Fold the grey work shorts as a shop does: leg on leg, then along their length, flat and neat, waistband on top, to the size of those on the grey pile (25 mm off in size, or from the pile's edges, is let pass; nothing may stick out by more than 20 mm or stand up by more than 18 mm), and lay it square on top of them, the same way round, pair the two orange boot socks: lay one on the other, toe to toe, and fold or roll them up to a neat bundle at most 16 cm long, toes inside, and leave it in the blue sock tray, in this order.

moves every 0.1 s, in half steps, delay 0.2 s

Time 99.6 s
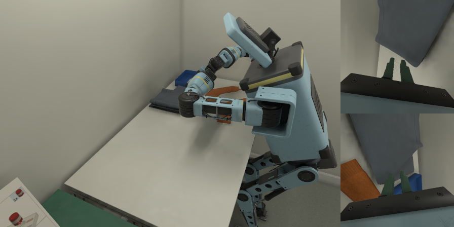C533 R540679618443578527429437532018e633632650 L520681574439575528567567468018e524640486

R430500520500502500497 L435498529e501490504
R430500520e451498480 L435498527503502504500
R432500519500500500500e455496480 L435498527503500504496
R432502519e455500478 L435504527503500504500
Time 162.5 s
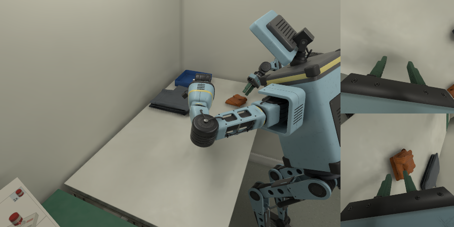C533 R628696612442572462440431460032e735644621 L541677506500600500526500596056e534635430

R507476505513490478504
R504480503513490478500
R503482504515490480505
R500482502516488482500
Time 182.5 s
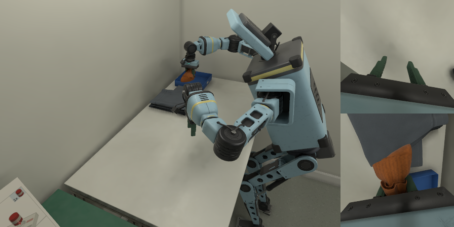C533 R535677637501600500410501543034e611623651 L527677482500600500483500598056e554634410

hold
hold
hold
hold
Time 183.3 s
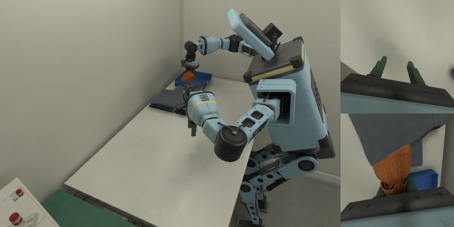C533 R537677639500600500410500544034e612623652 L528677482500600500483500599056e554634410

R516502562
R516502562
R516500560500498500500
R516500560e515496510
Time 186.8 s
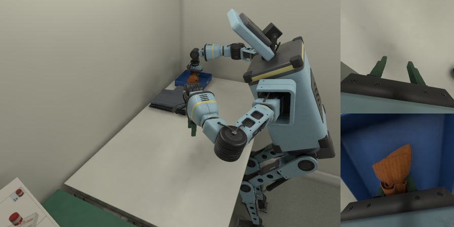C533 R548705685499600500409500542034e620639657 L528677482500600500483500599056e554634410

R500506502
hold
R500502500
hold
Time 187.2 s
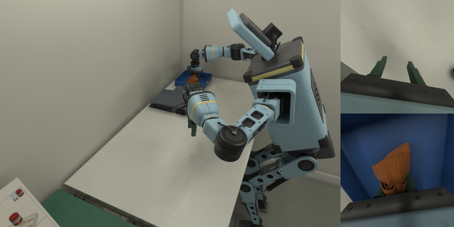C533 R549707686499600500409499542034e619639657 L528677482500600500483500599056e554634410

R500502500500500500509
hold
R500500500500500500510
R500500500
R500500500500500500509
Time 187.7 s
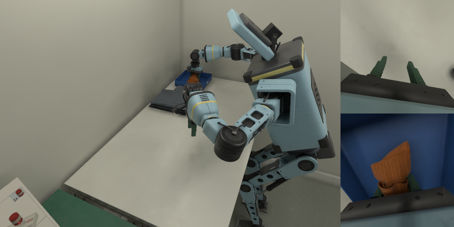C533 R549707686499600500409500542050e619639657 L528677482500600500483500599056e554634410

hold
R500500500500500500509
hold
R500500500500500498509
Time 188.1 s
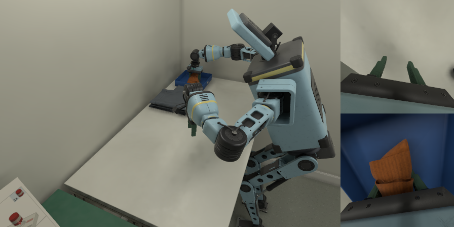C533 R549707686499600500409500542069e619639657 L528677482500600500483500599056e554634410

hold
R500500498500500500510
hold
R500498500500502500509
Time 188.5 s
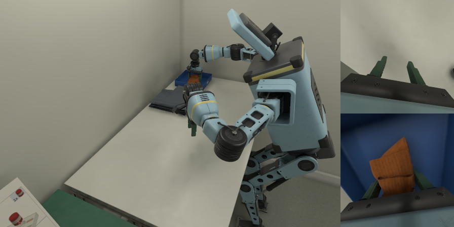C533 R549707686500600500409500542087e619640657 L528677482500600500483500599056e554634410

hold
R500498500500500500509
hold
R500498500
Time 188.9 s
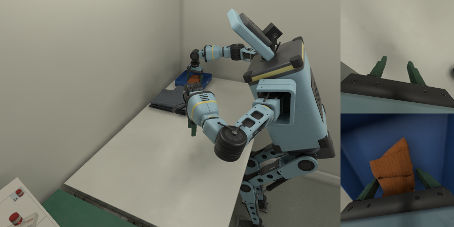C533 R549707685500600500410500543106e619639657 L528677482500600500483500599056e554634410

R500494500
R500488500
R500476500
R500466500
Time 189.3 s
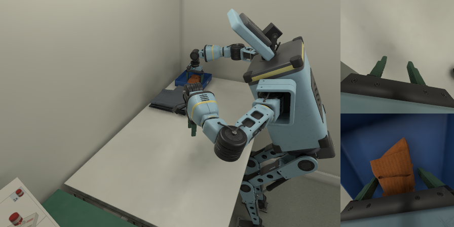C533 R549706685500600500410500543108e619639657 L528677482500600500483500599056e554634410

R500454502
R500448502e500466502
R498442500e504468501
R498440498e502470500
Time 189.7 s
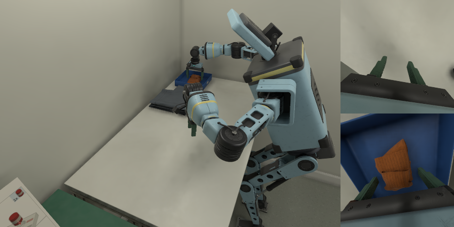C533 R549698686500600500410500543108e620634658 L528677482500600500483500599056e554634410

R500456500
R500478500
hold
hold
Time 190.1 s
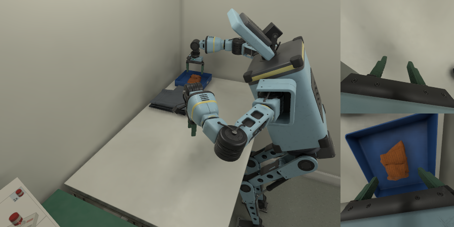C533 R548687685500600500410500543108e620629658 L528677482500600500483500599056e554634410

R500498500 L500498500500500500506
R499488496 L500496500
R501476492 L500492500500500500521
R502458486 L500484500
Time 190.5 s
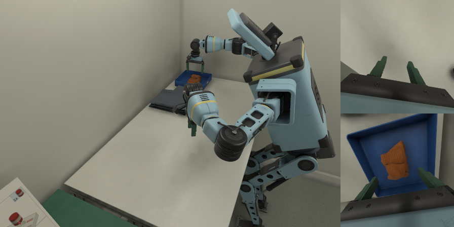C533 R549687685500600500410500543108e621629658 L528677482500600500483500599062e554634410

R501440480 L500478500500500500527
R501430476 L502476500
R503434475502498500500 L500476500500500500514
R502452482 L500480500
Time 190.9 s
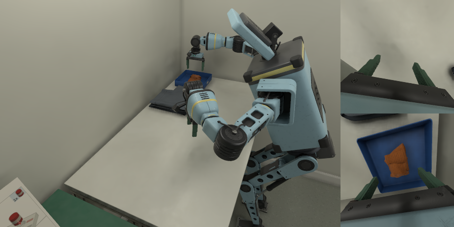C533 R549677682500600500410500543108e623624659 L528673482500600500483500599102e554633410

R501468490 L500488500
R501484496
hold
hold
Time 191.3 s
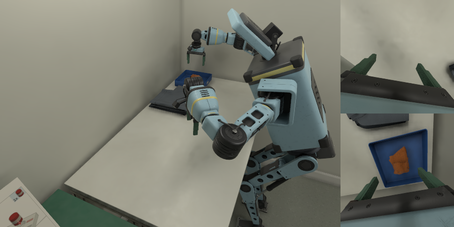C533 R549667678500600501409500542108e623620659 L528669482500600500483500599110e553633411

hold
B497501500
B489503500
L502498500 B477507500
R503496496500500500500 B465511500
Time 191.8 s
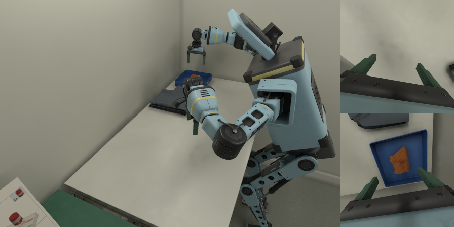C533 R550667678500600501409500542108e625621658 L528670482500600500483500599110e554633410

B455514501
B447516501
L502500498 B442518501
B440518500
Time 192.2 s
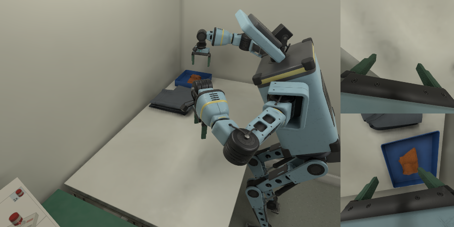C533 R562667666500600500409500542108e638621645 L541669470500600500483500598110e569633397

B438519500
B441518501
B445517501
B453514501
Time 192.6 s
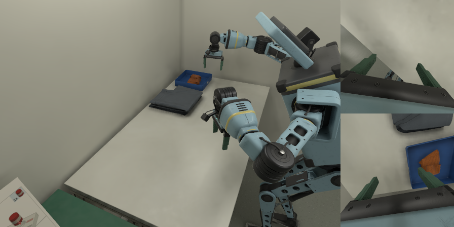C533 R582667648500600500409500542108e659621626 L562669452500600500483500598110e589633378

B461512500
B471509500
B483505500
hold
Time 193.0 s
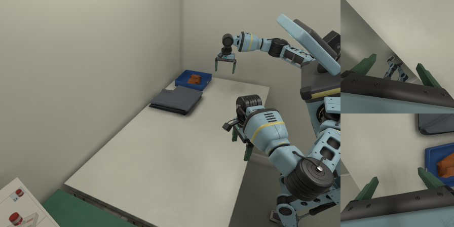C533 R598667634500600501409500542108e672621614 L577669438500600500482500598110e603633366

hold
hold
hold
hold
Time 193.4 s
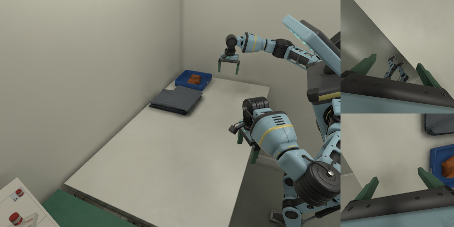C533 R599667633500600500409500542108e673621613 L579670436500600500482500598110e604633365

hold
hold
hold
hold
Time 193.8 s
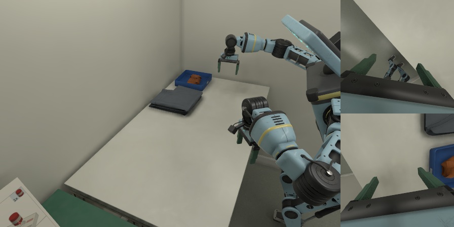C533 R599667632500600500409500542108e673621613 L579669436500600500482500598110e604633365

hold
hold
hold
hold
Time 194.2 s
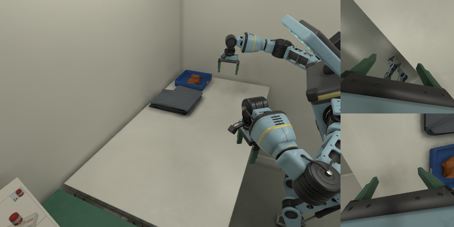C533 R599667632500600500409500542108e673621613 L579669436500600500482500598110e604633365

hold
hold
hold
hold
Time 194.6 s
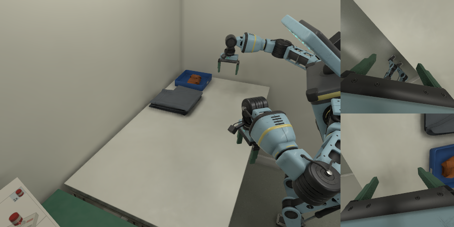C533 R599667632500600500409500542108e673621613 L579669436500600500482500598110e604633365

hold
hold
hold
hold
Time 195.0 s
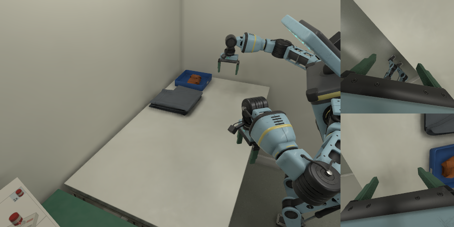C533 R599667632500600500409500542108e673621613 L579669436500600500482500598110e604633365

done
